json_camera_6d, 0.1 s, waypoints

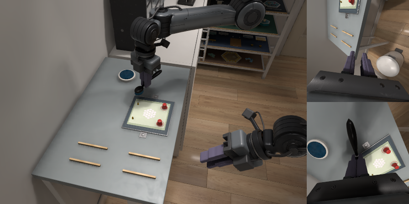R -27 -72 860, 0 69 72, 77 46 -44, 5. L 144 152 616, -71 39 60, 68 59 43, 20. Base. Camera 641, 0 -69 -72
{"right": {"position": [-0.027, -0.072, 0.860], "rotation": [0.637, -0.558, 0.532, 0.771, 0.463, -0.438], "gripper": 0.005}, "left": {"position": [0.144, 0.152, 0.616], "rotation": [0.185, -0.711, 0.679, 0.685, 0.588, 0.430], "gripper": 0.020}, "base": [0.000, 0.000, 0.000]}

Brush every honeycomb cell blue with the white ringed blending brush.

{"right": {"position": [-0.013, -0.048, 0.835], "rotation": [0.424, -0.655, 0.625, 0.906, 0.308, -0.291], "gripper": 0.000}, "left": {"position": [0.144, 0.152, 0.616], "rotation": [0.185, -0.713, 0.677, 0.684, 0.587, 0.432], "gripper": 0.020}, "base": [0.000, 0.000, 0.000]}
